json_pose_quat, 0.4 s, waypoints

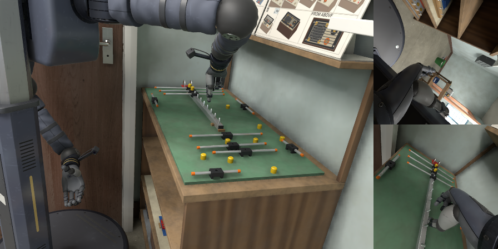R 462 -319 885, 0 0 -100, 82 58 0, 22, tips 15 22 124, 16 73 125, 6 44 74, -10 40 66, -21 39 59. L 0 -103 621, -67 -57 48, 5 61 79, 96, tips 15 12 123, 21 -106 124, 4 -106 125, -13 -107 122, -28 -104 102. Base. Camera -488 -865 1217, 77 51 -38, 58 -81 9
{"right": {"position": [0.462, -0.319, 0.885], "rotation": [0.000, -0.459, -0.888, -0.003], "gripper": 0.022, "thumb": [0.015, 0.022, 0.124], "index": [0.016, 0.073, 0.125], "middle": [0.006, 0.044, 0.074], "ring": [-0.010, 0.040, 0.066], "little": [-0.021, 0.039, 0.059]}, "left": {"position": [0.000, -0.103, 0.621], "rotation": [0.842, 0.403, -0.312, -0.178], "gripper": 0.096, "thumb": [0.015, 0.012, 0.123], "index": [0.021, -0.106, 0.124], "middle": [0.004, -0.106, 0.125], "ring": [-0.013, -0.107, 0.122], "little": [-0.028, -0.104, 0.102]}, "base": [0.000, 0.000, 0.000]}

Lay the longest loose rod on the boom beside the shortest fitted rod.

{"right": {"position": [0.362, -0.442, 0.884], "rotation": [0.002, -0.364, -0.931, -0.002], "index": [0.016, 0.072, 0.125], "middle": [0.006, 0.043, 0.074]}}
